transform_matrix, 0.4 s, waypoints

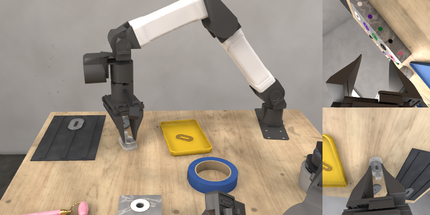R 456 -123 32, 3 -2 -100, 86 50 1, 27. L 276 334 118, 87 -25 -42, -9 76 -64, 75. Camera 296 692 504, 8 -90 -42, -100 -9 0
right matrix: -0.503 0.864 0.026 0.456 0.864 0.504 -0.022 -0.123 -0.032 0.012 -0.999 0.032; gripper: 0.027
left matrix: -0.482 -0.087 0.872 0.276 -0.596 0.762 -0.253 0.334 -0.642 -0.642 -0.419 0.118; gripper: 0.075

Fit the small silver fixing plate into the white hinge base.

right matrix: -0.500 0.866 0.024 0.456 0.865 0.500 -0.030 -0.127 -0.038 0.006 -0.999 0.028
left matrix: -0.482 -0.087 0.872 0.276 -0.596 0.762 -0.253 0.334 -0.642 -0.641 -0.419 0.118
